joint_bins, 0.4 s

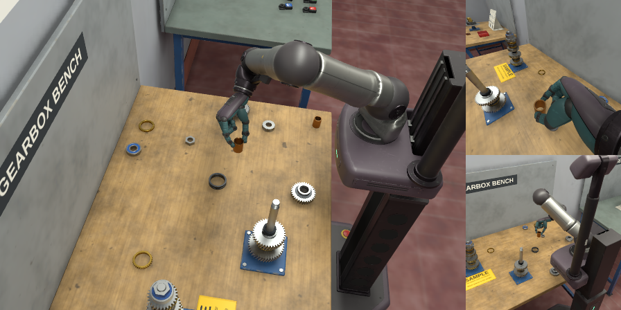R joints -29 58 -60 114 -84 -95 78, 438 56 230, -33 46 -82, 81 59 0, 14, tips 15 25 124, 15 63 125, 6 45 63, -10 42 56, -22 42 51. Torso joints 805. Base. Camera 389 967 1236, 4 -65 -76, -99 -14 6

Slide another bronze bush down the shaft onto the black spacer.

63 90 106 159 120 148 148 0 128 128 128 128 128 128 128 128 128 128 128 128 128 128 128 128 128 128 128
